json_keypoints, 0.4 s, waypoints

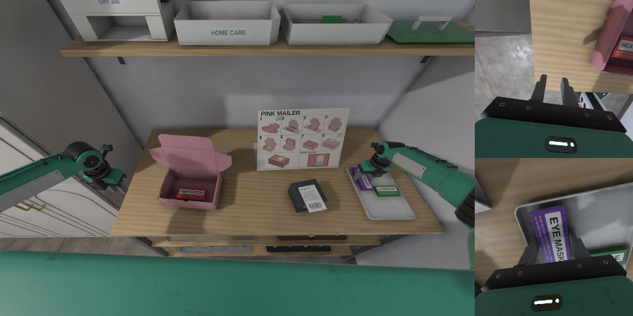R 617 -589 18, 0 0 -100, 4 -100 0, 58. L 446 470 148, -1 0 -100, -9 -100 0, 28. Base. Head 2 52. Camera 130 3 779, 61 2 -79, 4 -100 0
{"right": {"points": [618.0, -589.4, 137.5, 615.7, -550.2, 17.6, 619.1, -628.3, 17.5]}, "left": {"points": [446.6, 470.5, 267.6, 443.5, 446.2, 147.6, 447.7, 494.3, 147.5]}, "base": [0.0, 0.0, 0.000], "head": [0.038, 0.909]}

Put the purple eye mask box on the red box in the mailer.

{"right": {"points": [618.3, -588.7, 137.7, 615.8, -553.0, 17.6, 618.6, -625.1, 17.8]}, "left": {"points": [446.1, 470.7, 267.2, 443.5, 446.8, 147.2, 447.7, 495.0, 147.2]}, "base": [-0.3, 0.4, 0.000], "head": [0.039, 0.908]}
